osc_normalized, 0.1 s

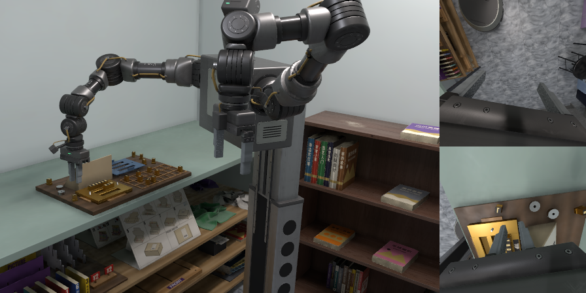R 561 -360 89, 3 3 -100, 51 -86 -1, 25. L 384 505 420, 0 0 -100, 0 100 0, 110. Base. Camera 888 1362 762, -46 -84 -30, -88 47 4

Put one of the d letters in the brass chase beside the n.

[0.081, -0.133, 0.002, 0.015, -0.012, 0.040, 0.55, 0.000, 0.000, 0.000, 0.000, 0.000, 0.000, -1.00, 0.000, 0.000, 0.000]
